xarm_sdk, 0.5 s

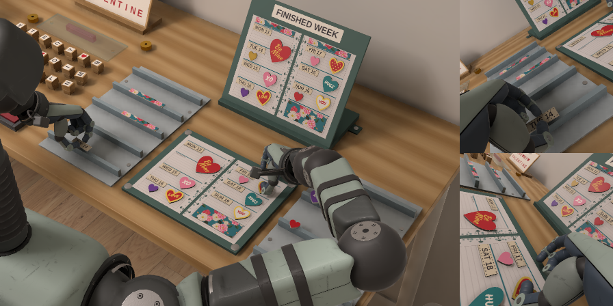R 533 -150 4, -9 38 -92, 88 47 11, 20, tips 14 17 90, 14 62 92, 6 37 62, -8 33 55. L 430 194 26, -5 -37 -93, -99 14 0, 3, tips 14 -26 90, 15 -47 92, 5 -36 58, -8 -35 51. Base. Camera -338 -545 1011, 63 34 -70, 47 -88 0
right.set_servo_cartesian([533.4, -150.5, 3.7, 173.2, -21.9, 120.7])
right.set_gripper_position(208)
right.move_thumb(13.7, 17.1, 90.3)
right.move_index(13.5, 62.1, 91.9)
right.move_middle(5.5, 36.7, 62.4)
right.move_ring(-8.2, 33.5, 55.2)
left.set_servo_cartesian([429.6, 194.1, 25.7, -180.0, -22.1, -97.9])
left.set_gripper_position(33)
left.move_thumb(14.1, -26.2, 90.4)
left.move_index(15.3, -47.4, 92.0)
left.move_middle(5.1, -36.3, 58.0)
left.move_ring(-8.2, -34.9, 50.6)
base.move(0.0, 0.0, 0.0)

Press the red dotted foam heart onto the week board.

right.set_servo_cartesian([529.6, -154.8, 15.1, 173.3, -21.8, 120.7])
right.set_gripper_position(170)
right.move_thumb(13.7, 20.5, 90.2)
right.move_index(13.5, 60.1, 91.9)
right.move_middle(5.5, 36.8, 62.5)
right.move_ring(-8.2, 33.5, 55.3)
left.set_servo_cartesian([443.5, 166.1, 29.3, -180.0, -22.1, -97.9])
left.set_gripper_position(5)
left.move_thumb(14.3, -28.1, 89.6)
left.move_index(15.5, -45.1, 90.6)
left.move_middle(5.0, -36.3, 58.0)
left.move_ring(-8.2, -34.9, 50.5)
base.move(0.2, 0.2, 0.0)
